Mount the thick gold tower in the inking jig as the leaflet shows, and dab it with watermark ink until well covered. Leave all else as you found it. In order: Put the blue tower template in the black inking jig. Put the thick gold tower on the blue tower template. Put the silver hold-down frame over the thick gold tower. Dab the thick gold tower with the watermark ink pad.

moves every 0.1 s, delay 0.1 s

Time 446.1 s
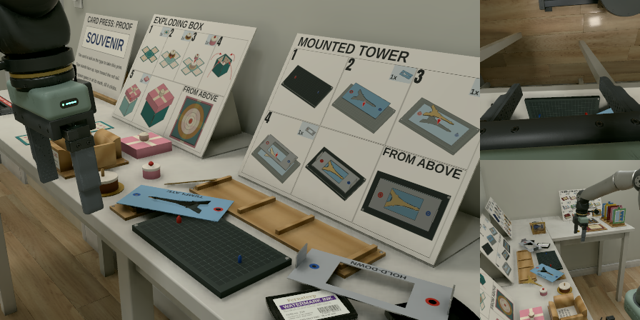C520 R446560383509600503434503575110e364473419

hold
B500496500
B500485500
B500471500
B500458500
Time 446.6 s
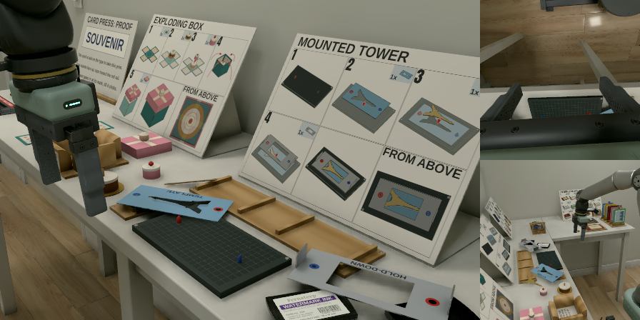C520 R448560380509600503434503575110e365473417

B500448500
B500442500
B500440500
B499443500
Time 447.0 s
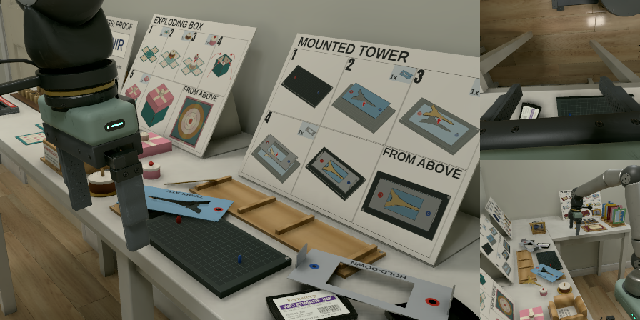C520 R464560362509600503434503575110e379473401

B499449500
B500459500
B500471501
B500486501
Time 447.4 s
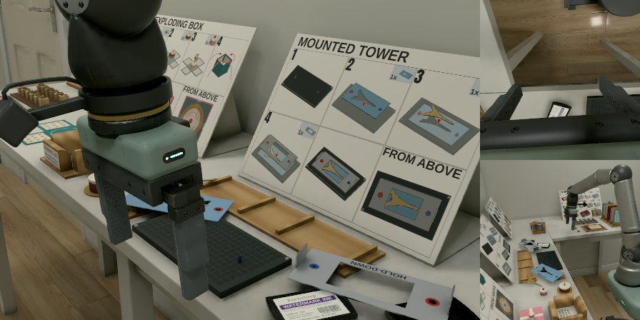C520 R477560346508600504434503575110e394473383

hold
hold
hold
hold
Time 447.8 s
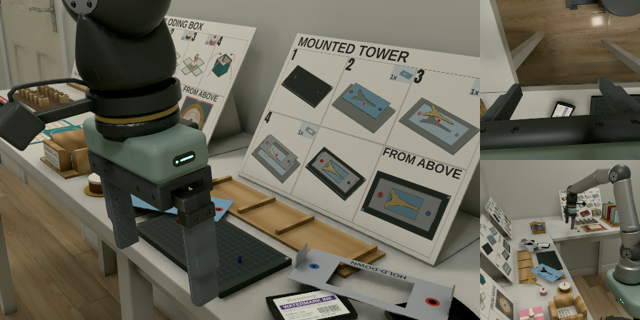C520 R478560345509600503434503575110e396473380

hold
R499501507499495499500
R497502515498490498500
R495502522497486497500
R495503525497484496500
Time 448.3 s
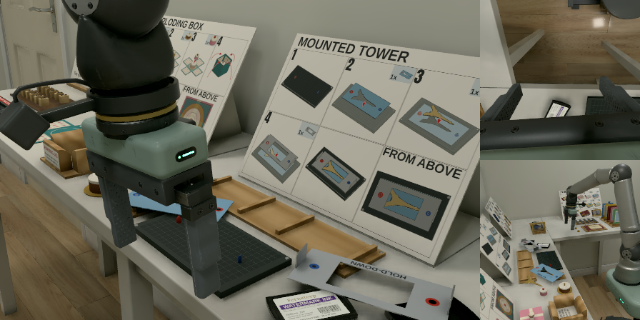C520 R478560348510599503428505570110e394472382

R495503527497483496500
R495503527496482496500
R495503527496482496500
R495503528497482496500
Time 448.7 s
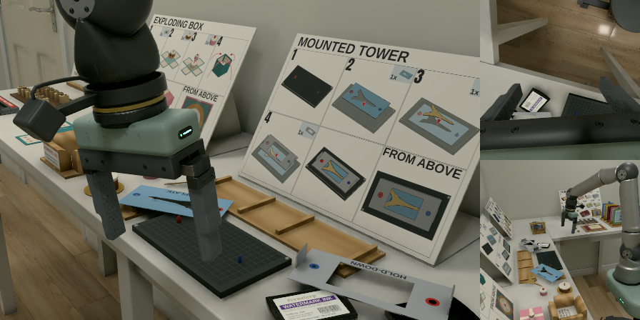C520 R475562360515599500414513548110e386470385

R495503527497483496500
R495502527497483496500
R495503527497483496500
R495503528496482496500
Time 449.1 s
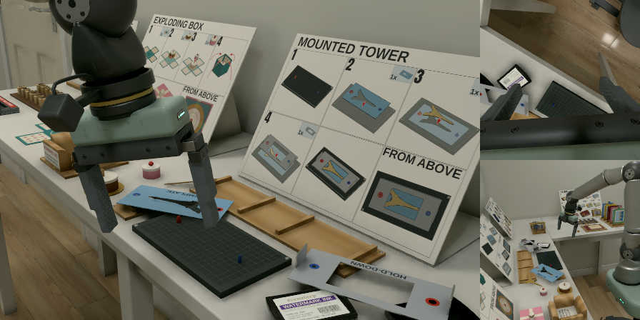C520 R473563372522598500405521523110e379470388

R495503528496482496500
R495503527497483496500
R495503527497483496500
R495503528497482496500
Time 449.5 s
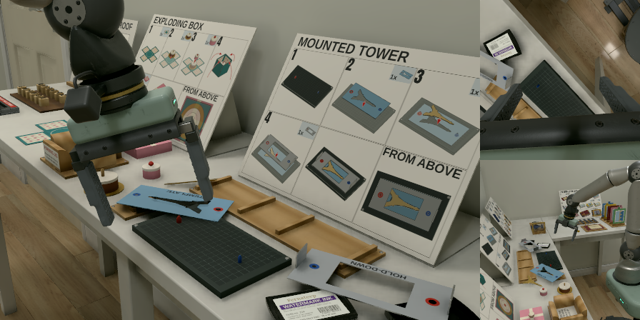C520 R471564384527596501404528495110e373469390

R495503528497482496500
R495502528497483496500
R494503528496483496500
R494503528496483496500
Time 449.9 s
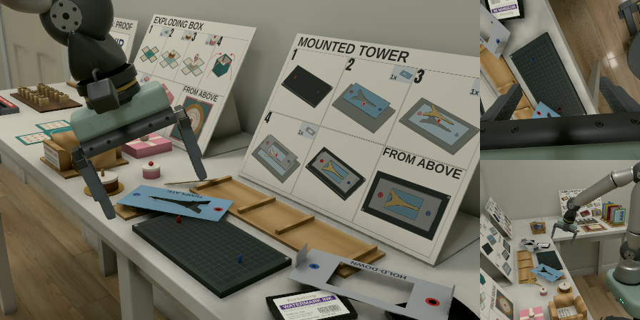C520 R469565396533594505411532468110e369469390

R495503528497482496500
R495503528497482496497
R494503528497483496500
R494503527497483496500
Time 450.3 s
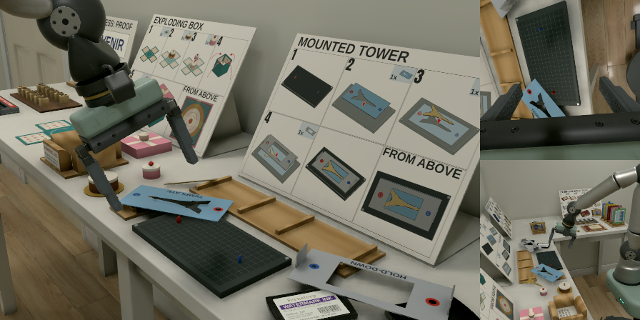C520 R467567409537593509425535444107e366469390

R494503528497482496500
R495503528496482496500
R495503528496483496500
R494503528497483496500
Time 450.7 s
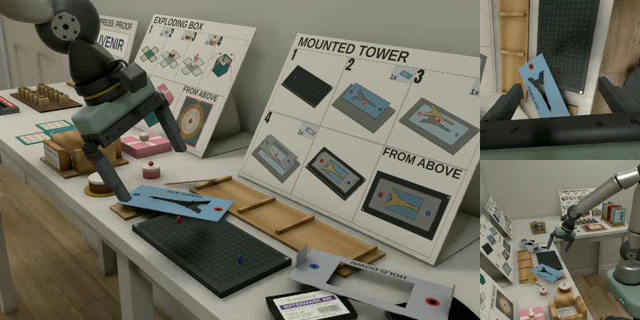C520 R464568421540591514445535424107e366469390

R493503529497482496500
R494503527497483497500
R496503523497486497500
R497501517498489497500
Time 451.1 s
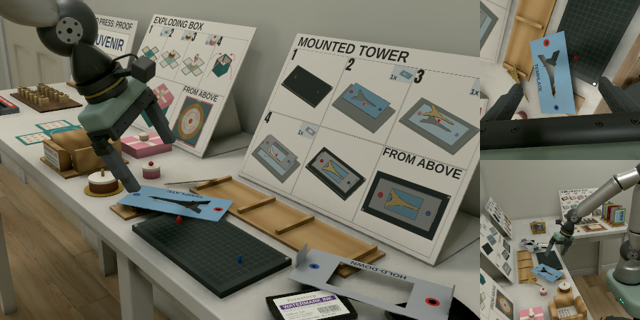C520 R461570433540589520469533411107e368469391

R497501510499494499500
hold
R500500500
hold
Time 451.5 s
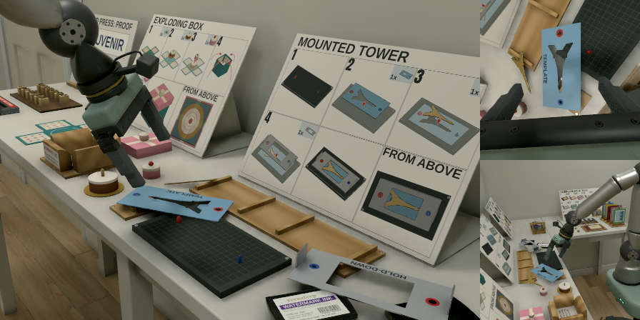C520 R460570438540589522479532408107e369469391

R501501500
R503505501498500504500
R505509503496500508500
R507514505494500511500
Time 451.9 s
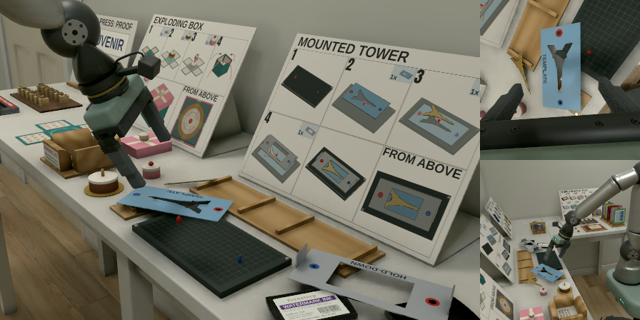C520 R461571438538590521478531407107e371469391

R508517505492500513500
R509518506491500515500
R508518506492500515500
R508517506492500515500
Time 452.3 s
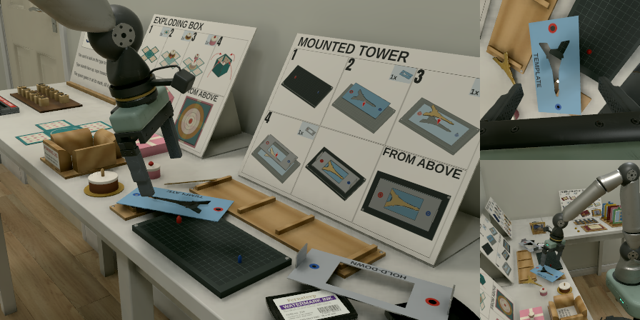C520 R464578440520598510474515405107e387471396

R508517506492500514500
R507519505493500512500
R505519503495500509500e531513508
R502516501
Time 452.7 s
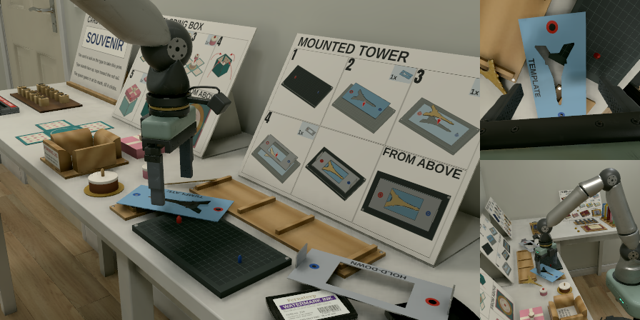C520 R468586443499600498472498404107e405477403

R500512500
R499506500500500500500
hold
R500500500
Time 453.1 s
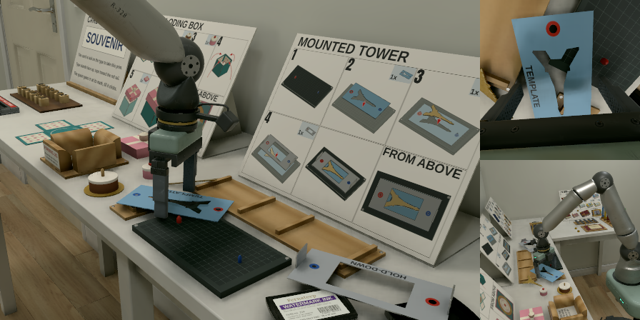C520 R468591443495600496472495404107e411479404

hold
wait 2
R500500500500500500478
hold
hold
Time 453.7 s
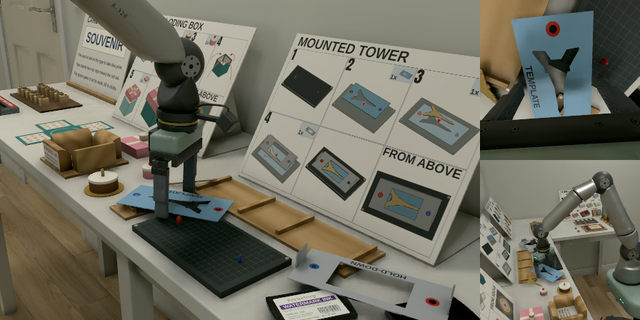C520 R468591443495600496472495404089e411479404

hold
R500500500500500500495
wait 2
R500492500
R500484499500498500500
R501481497500493500500
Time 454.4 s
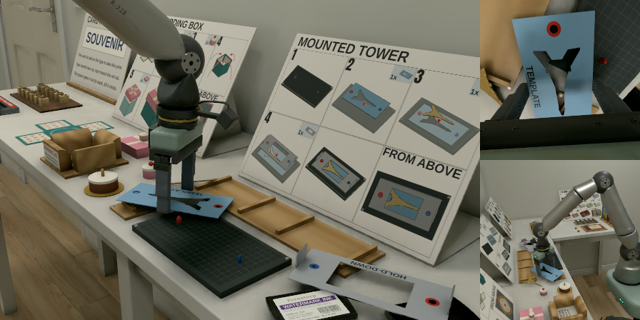C520 R468589443495600496472495404089e410479404

R503484495500487500500
R504491493500483500500
R504496492501482500500
R504499492501482501500
